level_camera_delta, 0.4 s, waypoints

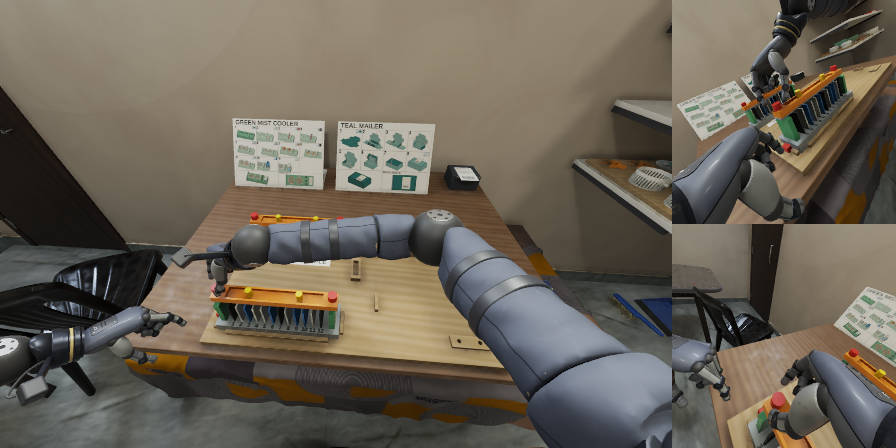R -280 474 334, -36 92 -19, -55 -5 83, 23, tips 15 21 124, 15 73 126, 6 43 74, -10 41 65, -22 39 59. L -378 554 239, 42 90 10, -52 32 -79, 47, tips 15 -4 124, 15 -88 126, 6 -43 74, -10 -40 66, -22 -39 59. Base. Head -10 41. Camera 1436, 0 66 75, 100 0 0

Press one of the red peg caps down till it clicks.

R500489499529496495501t500500500i500499500m500500500r500500501l500500500 L500500500500500500501t500500500i500499500m500500499r500500500l500500500 B500500500
